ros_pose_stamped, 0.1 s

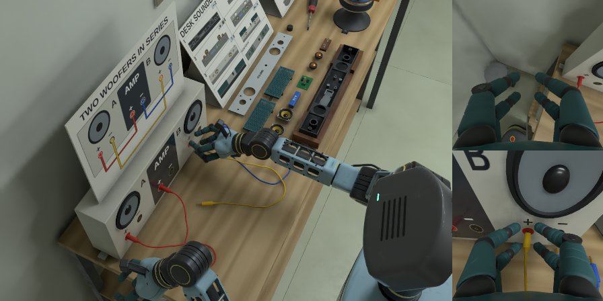R 658 -338 76, 90 12 -43, 13 -99 0, 20, tips 19 -18 131, 19 18 131, -19 17 131, -19 -19 131. L 533 153 197, 61 28 -74, 42 -91 0, 22, tips 19 19 131, 19 -20 131, -19 -19 131, -19 19 131. Base. Camera 142 387 1266, 29 -50 -81, -87 -49 -1
right_pose: {position: {x: 0.6582, y: -0.3383, z: 0.0756}, orientation: {x: -0.843, y: -0.056, z: -0.533, w: 0.035}}
right_gripper: {position: 0.0202}
right_thumb: {thumb_x: 0.0186, thumb_y: -0.0183, thumb_z: 0.1311}
right_index: {index_x: 0.0186, index_y: 0.0181, index_z: 0.1310}
right_middle: {middle_x: -0.0186, middle_y: 0.0173, middle_z: 0.1306}
right_ring: {ring_x: -0.0186, ring_y: -0.0187, ring_z: 0.1310}
left_pose: {position: {x: 0.5333, y: 0.1526, z: 0.1972}, orientation: {x: -0.911, y: -0.201, z: -0.350, w: 0.078}}
left_gripper: {position: 0.0223}
left_thumb: {thumb_x: 0.0186, thumb_y: 0.0190, thumb_z: 0.1311}
left_index: {index_x: 0.0186, index_y: -0.0195, index_z: 0.1308}
left_middle: {middle_x: -0.0186, middle_y: -0.0194, middle_z: 0.1306}
left_ring: {ring_x: -0.0186, ring_y: 0.0194, ring_z: 0.1310}
base: {forward: 0.0000, left: 0.0000, turn_left: 0.000}

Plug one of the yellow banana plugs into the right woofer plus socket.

right_pose: {position: {x: 0.6498, y: -0.3366, z: 0.0735}, orientation: {x: -0.845, y: -0.024, z: -0.534, w: 0.015}}
right_gripper: {position: 0.0204}
right_thumb: {thumb_x: 0.0186, thumb_y: -0.0184, thumb_z: 0.1311}
right_index: {index_x: 0.0186, index_y: 0.0182, index_z: 0.1310}
right_middle: {middle_x: -0.0186, middle_y: 0.0181, middle_z: 0.1307}
right_ring: {ring_x: -0.0186, ring_y: -0.0189, ring_z: 0.1307}
left_pose: {position: {x: 0.5332, y: 0.1529, z: 0.1972}, orientation: {x: -0.911, y: -0.201, z: -0.350, w: 0.078}}
left_gripper: {position: 0.0217}
left_thumb: {thumb_x: 0.0186, thumb_y: 0.0198, thumb_z: 0.1311}
left_index: {index_x: 0.0186, index_y: -0.0192, index_z: 0.1308}
left_middle: {middle_x: -0.0186, middle_y: -0.0197, middle_z: 0.1306}
left_ring: {ring_x: -0.0186, ring_y: 0.0196, ring_z: 0.1310}
